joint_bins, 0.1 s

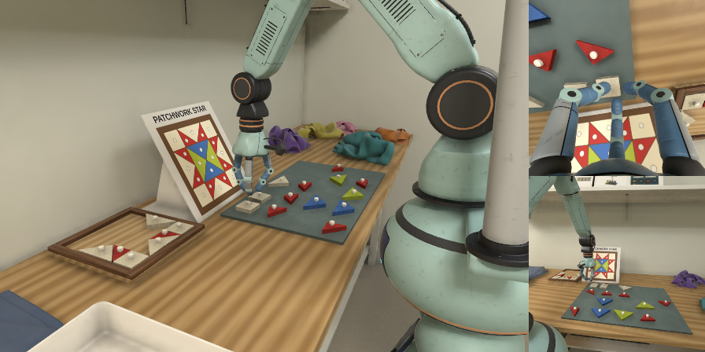R joints 5 31 115 2 29 -57, 437 -39 83, 0 1 -100, 64 76 1, 22, tips 0 -19 147, 16 10 146, -16 9 146. Torso joints 308. Base. Camera 16 740 419, 42 -85 -33, -90 -44 1

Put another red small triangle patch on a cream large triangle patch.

141 129 127 129 129 102 40 128 128 128 128 128 128 128 128 128 128 128 128 128
